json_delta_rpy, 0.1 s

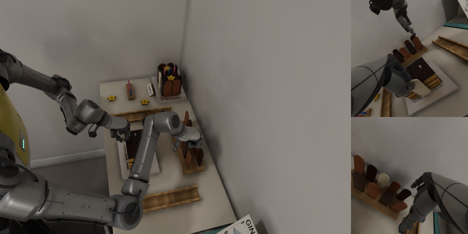R 705 -116 194, 0 0 -100, 98 -21 0, 73, tips 9 -10 133, 16 112 134, 7 47 80, -11 43 72. L 456 48 161, 4 -1 -100, -98 20 -4, 0, tips 17 -43 132, 18 -59 134, 7 -48 68, -11 -47 60. Base. Camera 314 -623 1105, 34 56 -75, 90 -44 8

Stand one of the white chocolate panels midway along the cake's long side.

{"left": {"position": {"x": 1.3, "y": -0.5, "z": -2.1}, "rotation": {"roll": -0.1, "pitch": 0.2, "yaw": 0.0}}}
